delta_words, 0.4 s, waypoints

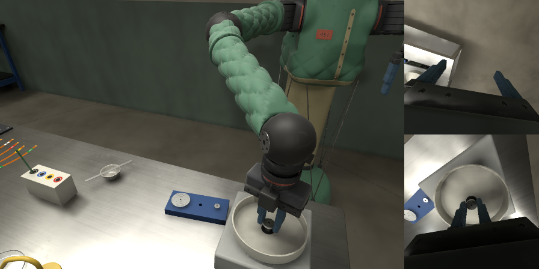R 139 433 341, 0 100 0, 79 0 -61, 24. L 493 225 539, 0 100 0, 97 0 -25, 110. Camera 524, 0 53 85, 100 1 0

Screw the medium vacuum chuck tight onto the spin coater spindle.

R near 1 cw 53 close 7 L right 0
